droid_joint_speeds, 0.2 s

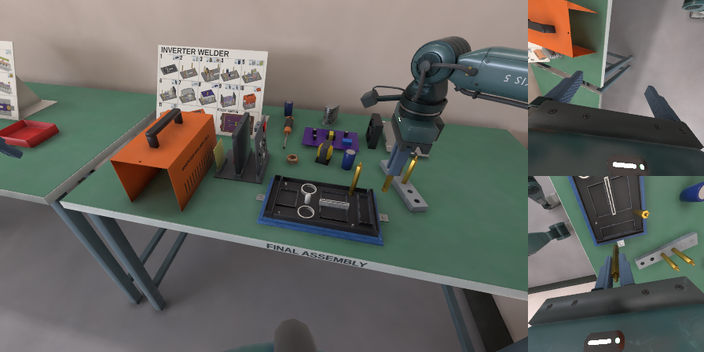R joints 105 37 -104 80 -78 87 -41, 542 -222 972, 0 -1 -100, 99 -14 0, 12. L joints 128 105 -91 133 -84 100 -71, 309 407 1067, 42 -2 -91, -89 17 -42, 110. Torso joints 356. Base. Head 6 41. Camera 114 9 1292, 75 8 -65, 10 -99 0

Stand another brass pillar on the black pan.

[-0.02, -0.02, 0.03, 0.22, 0.01, -0.04, -1.06, 1.00, 0.01, -0.02, 0.01, -0.02, 0.01, 0.01, 0.00, 0.00, -0.007, 0.000, 0.000, 0.00, 0.00, 0.00]
